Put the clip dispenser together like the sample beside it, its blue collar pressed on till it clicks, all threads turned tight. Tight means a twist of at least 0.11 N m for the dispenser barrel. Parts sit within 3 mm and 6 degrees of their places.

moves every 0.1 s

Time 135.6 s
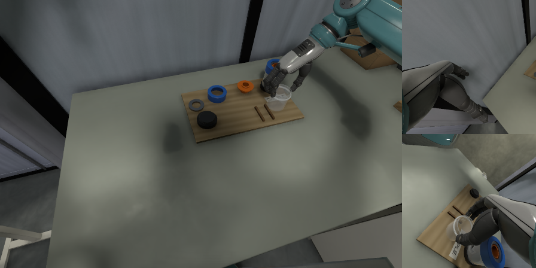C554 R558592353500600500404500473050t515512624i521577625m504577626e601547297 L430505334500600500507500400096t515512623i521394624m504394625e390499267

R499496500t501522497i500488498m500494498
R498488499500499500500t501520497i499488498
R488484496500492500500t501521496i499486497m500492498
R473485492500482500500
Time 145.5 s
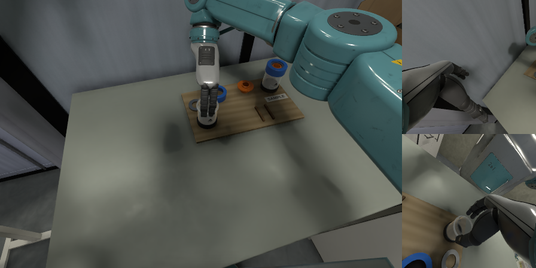C554 R505588337500600500497500400057t515511624i521582625m504582625e545537308 L430505334500600500507500400096t515512623i521394624m504394625e390499267

R500501501t500505500i500495500m500495500
R500501501t500499500i500495500m500495500
R500501500i500495500m500495500
R500502500t501504500i500498500m500499500
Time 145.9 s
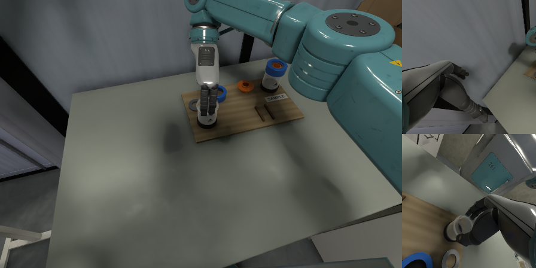C554 R505588337500600500497500400051t515512624i521578626m504578625e544538308 L430505334500600500507500400096t515512623i521394624m504394625e390499267

R500504500500501501500t501514499i500495499m500498499
R500504501500508500500t501521497i499490498m500496499
R500503500500516500500t501521497i499489498m500494499e517499503
R500503500500526500500t501521497i499487498m500492499
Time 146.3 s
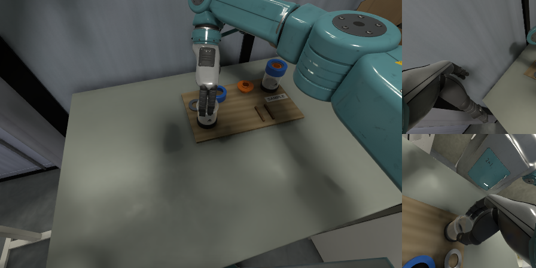C554 R505589337500600500486500401048t515515624i521577625m504578625e548538309 L430505334500600500507500400096t515512623i521394624m504394625e390499267

R500503500500535500500
R499504500500545500500e555503501
R499504500500552500500e562500497
R499504500500555500500e561497492
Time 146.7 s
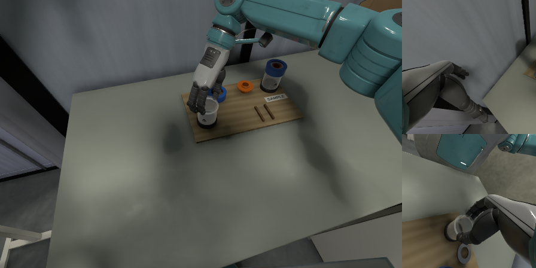C554 R504589337501600500439501421048t515515624i521577625m504578625e569538310 L430505335500600500507500400096t515512623i521394624m504394625e390499268

R500504501500556501500e555494489
R500504501500555501500e548487486
R500504501500553501500e535477487
R500504501500547500500e521470489
